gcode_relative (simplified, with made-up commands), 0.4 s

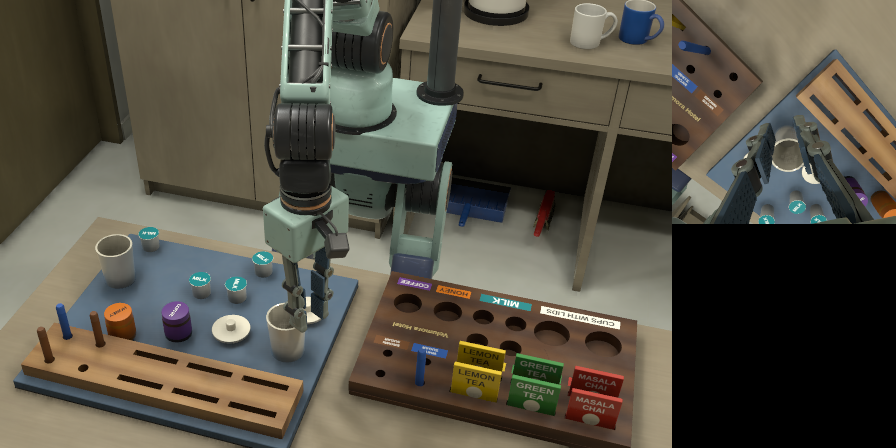R 558 82 148, 2 1 -100, 87 -49 1, 26. Base. Camera 1372 365 965, -76 -23 -61, -29 96 0

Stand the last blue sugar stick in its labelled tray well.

G91 G1 X13.2 Y-93.7 Z3.2 A0.3 B0.1 C-5.3 S26.2
